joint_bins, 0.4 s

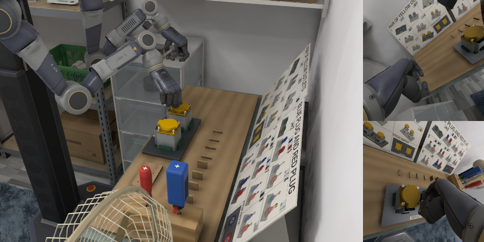R joints -39 31 -19 77 -28 -103 79, 440 72 119, 0 0 -100, 86 -50 0, 0, tips 17 35 106, 19 54 108, 6 44 70, -10 41 63, -21 40 57. L joints 45 2 -7 124 22 -94 -29, 369 331 173, 0 0 -100, -100 0 0, 6, tips 18 -32 107, 18 -62 108, 6 -44 74, -10 -40 66, -22 -39 59. Torso joints 665. Base. Camera 817 -887 743, -28 78 -55, 95 33 -1

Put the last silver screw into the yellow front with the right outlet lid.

127 129 128 125 128 128 130 0 128 128 128 128 128 128 128 128 128 128 128 128 128 128 128 128 128 128 128 128 128 128 17 128 128 128 128 128 128 128 128 128 128 128 128 128 128 128 128 128 128 128
